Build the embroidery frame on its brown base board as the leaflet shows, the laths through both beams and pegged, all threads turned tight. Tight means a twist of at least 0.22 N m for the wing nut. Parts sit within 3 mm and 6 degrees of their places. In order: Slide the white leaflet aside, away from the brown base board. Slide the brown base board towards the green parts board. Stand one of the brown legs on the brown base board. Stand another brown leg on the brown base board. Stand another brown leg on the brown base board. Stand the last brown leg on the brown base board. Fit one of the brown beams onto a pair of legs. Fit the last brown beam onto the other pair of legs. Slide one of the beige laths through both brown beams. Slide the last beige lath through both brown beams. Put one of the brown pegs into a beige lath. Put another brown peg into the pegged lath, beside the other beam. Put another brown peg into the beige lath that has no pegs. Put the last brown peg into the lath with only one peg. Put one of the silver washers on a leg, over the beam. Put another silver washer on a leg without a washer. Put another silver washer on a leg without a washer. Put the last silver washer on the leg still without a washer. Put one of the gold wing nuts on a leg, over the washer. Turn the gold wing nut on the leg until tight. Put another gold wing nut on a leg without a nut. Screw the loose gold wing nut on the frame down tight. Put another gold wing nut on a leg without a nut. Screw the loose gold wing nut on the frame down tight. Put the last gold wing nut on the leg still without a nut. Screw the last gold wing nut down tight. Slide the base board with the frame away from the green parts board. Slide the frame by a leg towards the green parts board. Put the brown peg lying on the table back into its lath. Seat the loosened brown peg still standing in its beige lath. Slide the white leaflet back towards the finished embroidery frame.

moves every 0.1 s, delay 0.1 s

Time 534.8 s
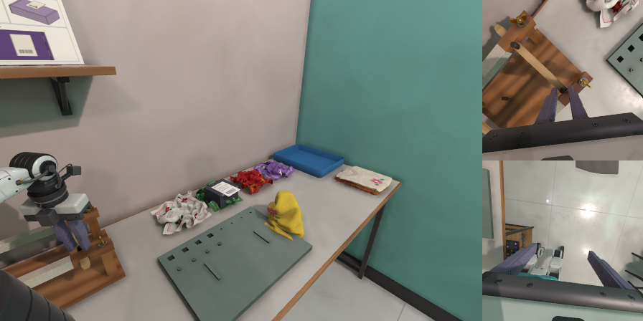C524 R590552259500600500566500425128e599497185 L388619369499599512600500506026e383557286 E549524

L496483503499493500500
L493488504499489500500
L490494506500485500500
L489499507500483501500e502500509
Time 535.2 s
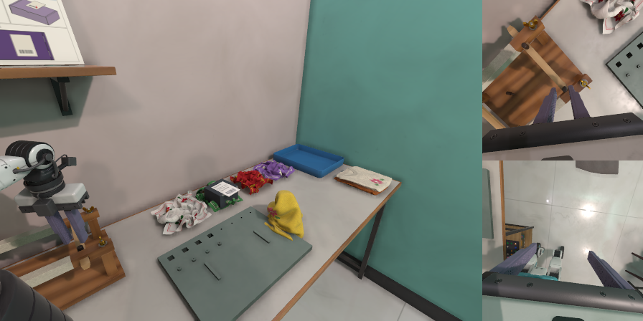C524 R590552259500600500566500425128e599497185 L387613370498599511599500515030e383555288 E549524

L489501507499482501500e503502510
L488502506499482501500
L488502507500482501500
L488502507501482501500
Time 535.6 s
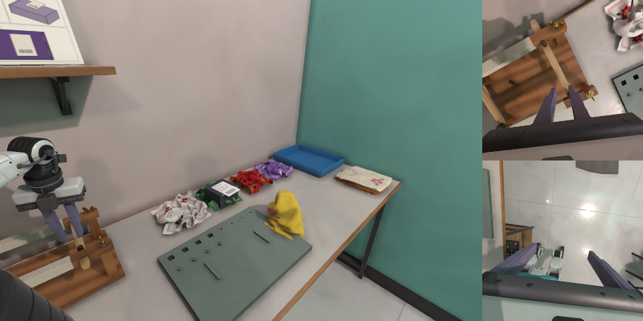C524 R590552259500600500566500425128e599497185 L382613373494599509591501541030e384555292 E549524

L489501507501483502500
L488501507501483502500
L488502507501482501500e503500508
L489502506501482501500e504503511
